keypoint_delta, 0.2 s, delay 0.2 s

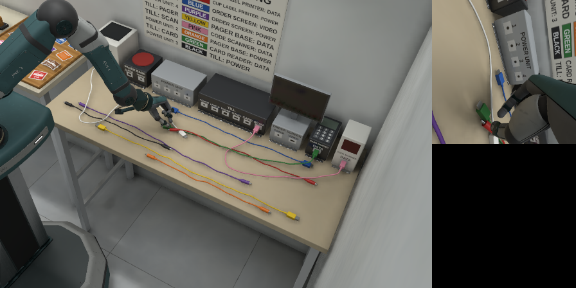R -97 1150 1144, 49 85 -20, 37 0 93, 2, tips 16 34 123, 16 58 123, 7 44 71. Base. Camera 2039, 5 74 67, 100 -6 0

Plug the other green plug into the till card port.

R498521505486505489498505514t499491502i499510503m500500502 B500500500
